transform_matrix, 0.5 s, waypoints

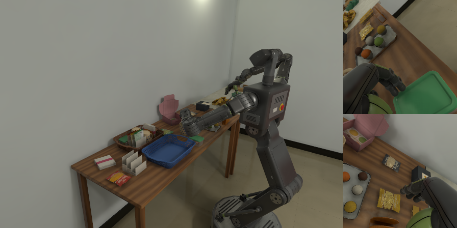R 433 -269 315, 0 0 -100, 100 0 0, 96, tips 15 -12 123, 21 106 124, 4 106 125, -13 107 122, -28 104 102. L 440 172 81, 1 0 -100, -17 99 0, 48, tips 15 -15 124, 24 -78 125, 6 -78 126, -10 -40 66, -21 -39 60. Base. Camera -585 1319 830, 70 -62 -36, -66 -75 2
right matrix: 0.000 1.000 -0.002 0.433 1.000 0.000 0.001 -0.269 0.001 -0.002 -1.000 0.315; gripper: 0.096; thumb: 0.015 -0.012 0.123; index: 0.021 0.106 0.124; middle: 0.004 0.106 0.125; ring: -0.013 0.107 0.122; little: -0.028 0.104 0.102
left matrix: -0.986 -0.166 0.012 0.440 -0.166 0.986 0.000 0.172 -0.012 -0.002 -1.000 0.081; gripper: 0.048; thumb: 0.015 -0.015 0.124; index: 0.024 -0.078 0.125; middle: 0.006 -0.078 0.126; ring: -0.010 -0.040 0.066; little: -0.021 -0.039 0.060
base: 0.000 0.000 0.000

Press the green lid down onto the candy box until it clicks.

right matrix: 0.000 1.000 -0.002 0.433 1.000 0.000 0.002 -0.269 0.002 -0.002 -1.000 0.315
left matrix: -0.986 -0.165 0.011 0.414 -0.165 0.986 -0.001 0.164 -0.011 -0.002 -1.000 0.078; index: 0.024 -0.078 0.126; ring: -0.010 -0.040 0.065
